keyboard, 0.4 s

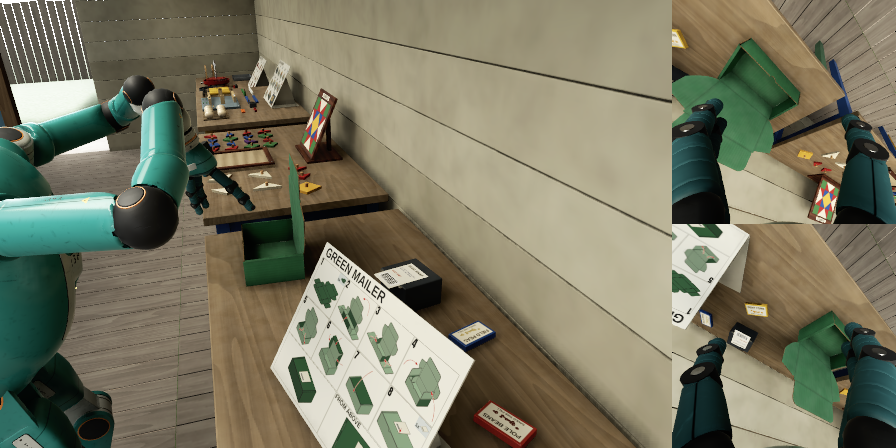R -254 399 969, 34 93 16, -82 21 53, 126, tips 0 -75 146, 12 74 147, -12 74 147. L -408 411 1254, 33 93 16, -80 19 56, 126, tips 0 75 145, 12 -74 146, -12 -74 147. Base. Camera 1500, -1 42 91, 100 3 0

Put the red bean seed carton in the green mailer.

R> x1 B -7 -69 4.0
